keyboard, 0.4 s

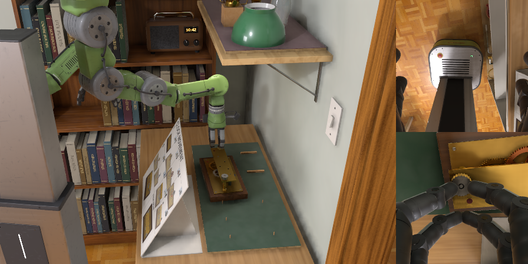R 70 869 1427, 1 100 1, 8 1 -100, 9, tips 18 -12 145, 18 14 145, -18 6 144, -18 -6 144. L -401 724 1519, 0 100 0, 99 0 -11, 126, tips 18 74 147, 18 -74 147, -18 -74 147, -18 74 147. Base. Camera 983, 0 50 87, 100 0 0

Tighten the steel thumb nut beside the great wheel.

R> d6 w13 e47 x9 thumb 0 4 -2 index 0 -5 -3 middle 0 -4 -3 ring 0 4 -3
